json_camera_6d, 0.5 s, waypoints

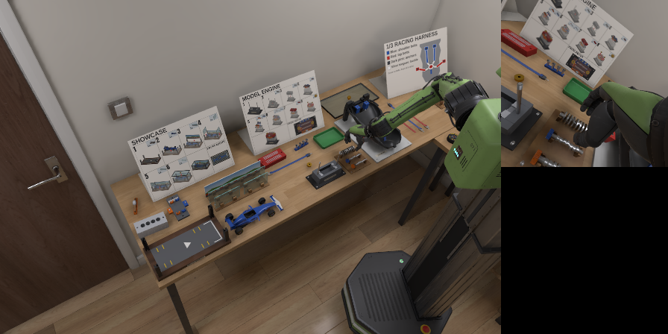R 482 -105 1846, -2 64 76, -52 -66 54, 44, tips 15 17 124, 24 76 125, 6 76 125, -10 40 66. Base. Camera 1447, 0 -64 -77
{"arm": {"position": [0.482, -0.105, 1.846], "rotation": [-0.852, 0.391, -0.348, -0.523, -0.658, 0.542], "gripper": 0.044, "thumb": [0.015, 0.017, 0.124], "index": [0.024, 0.076, 0.125], "middle": [0.006, 0.076, 0.125], "ring": [-0.010, 0.040, 0.066]}, "base": [0.000, 0.000, 0.000]}

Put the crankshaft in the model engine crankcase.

{"arm": {"position": [0.471, -0.088, 1.896], "rotation": [-0.852, 0.401, -0.336, -0.523, -0.651, 0.549], "gripper": 0.044, "thumb": [0.015, 0.018, 0.124], "index": [0.024, 0.076, 0.125], "middle": [0.006, 0.076, 0.125], "ring": [-0.010, 0.040, 0.066]}, "base": [0.000, 0.000, 0.000]}
